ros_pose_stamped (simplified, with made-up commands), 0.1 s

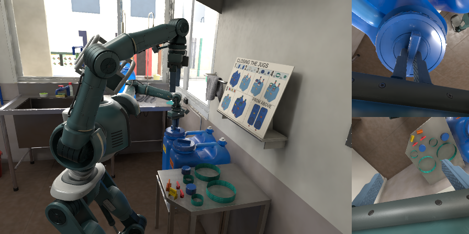R 351 -23 1316, 0 0 -100, 0 100 0, 110. L 292 546 923, 0 1 -100, -64 -77 -1, 13. Base. Camera 467 -880 1482, -12 94 -32, 99 14 6
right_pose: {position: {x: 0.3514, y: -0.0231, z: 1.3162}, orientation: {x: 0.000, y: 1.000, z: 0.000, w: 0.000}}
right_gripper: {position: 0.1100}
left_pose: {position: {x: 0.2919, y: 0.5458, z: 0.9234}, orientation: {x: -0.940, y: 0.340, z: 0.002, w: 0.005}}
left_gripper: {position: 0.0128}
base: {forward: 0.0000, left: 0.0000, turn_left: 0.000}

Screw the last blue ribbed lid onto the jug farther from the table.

right_pose: {position: {x: 0.3518, y: -0.0237, z: 1.3160}, orientation: {x: 0.000, y: 1.000, z: 0.001, w: 0.000}}
left_pose: {position: {x: 0.2927, y: 0.5412, z: 0.9194}, orientation: {x: -0.835, y: 0.551, z: 0.010, w: 0.007}}
left_gripper: {position: 0.0000}
